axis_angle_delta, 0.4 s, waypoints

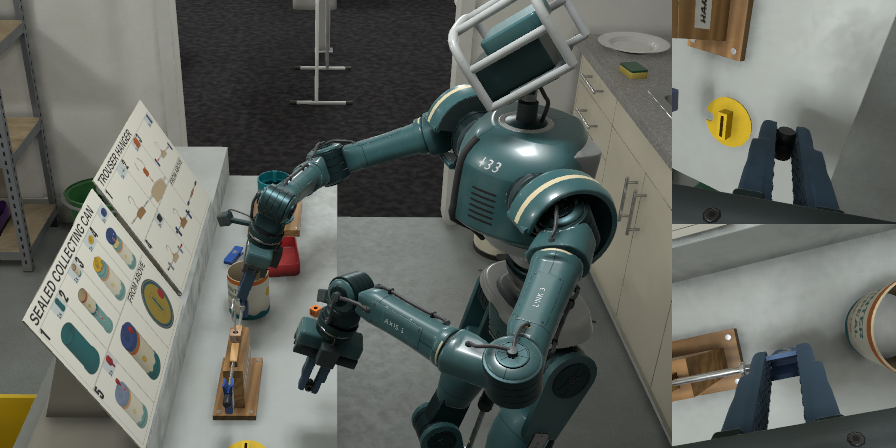R 557 -97 131, 34 -8 -94, -24 -97 -1, 21. L 488 194 111, 33 -9 -94, -91 24 -34, 14. Base. Camera 744 1344 1104, -22 -84 -49, -97 25 1

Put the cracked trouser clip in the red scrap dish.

right position: -1.1 -4.1 1.4; rotation: -0.20 -0.35 0.92 1.3; gripper: 0.0
left position: 0.0 0.0 0.0; gripper: 0.0
base: 0.0 0.0 0.0
